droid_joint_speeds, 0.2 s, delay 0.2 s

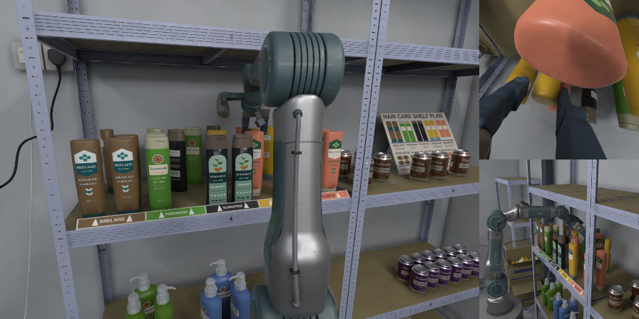R joints 11 0 93 2 42 -2, 614 -109 1221, 70 -12 -70, 17 99 0, 52. Torso joints 43. Base. Camera -299 192 1333, 93 -28 -22, -29 -96 1

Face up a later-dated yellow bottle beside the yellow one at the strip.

[0.01, 0.02, -0.01, 0.01, 0.01, -0.02, 0.42, 0.000, 0.000, 0.000, 0.00]
